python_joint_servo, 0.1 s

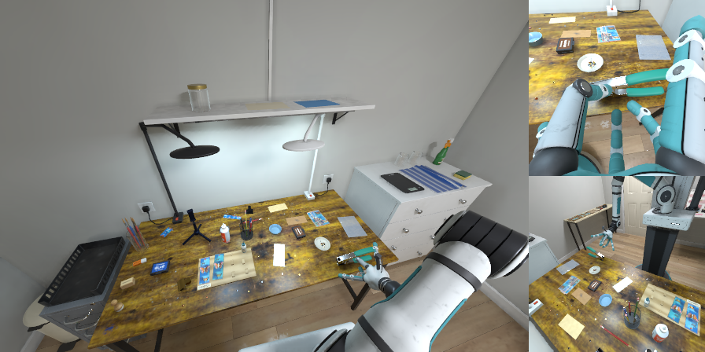R joints 70 49 124 111 56 -29, 407 -376 117, 85 -7 -52, -46 -57 -68, 34, tips 0 -25 147, 111 -36 131, 15 20 147, -15 20 146, -113 -36 129. Torso joints 727. Base. Camera 28 168 943, 82 -15 -56, -18 -98 0
arm.servo_j([1.215, 0.861, 2.157, 1.937, 0.977, -0.515])
arm.gripper.move(0.034)
arm.move_thumb(0.000, -0.025, 0.147)
arm.move_index(0.111, -0.036, 0.131)
arm.move_middle(0.015, 0.020, 0.147)
arm.move_ring(-0.015, 0.020, 0.146)
arm.move_little(-0.113, -0.036, 0.129)
torso.move(0.727)
base.move(0.000, 0.000, 0.000)

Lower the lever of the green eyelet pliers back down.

arm.servo_j([1.271, 1.028, 2.019, 1.932, 1.167, -0.328])
arm.move_index(0.113, -0.037, 0.129)
arm.move_middle(0.015, 0.021, 0.147)
arm.move_ring(-0.015, 0.021, 0.147)
arm.move_little(-0.113, -0.037, 0.129)
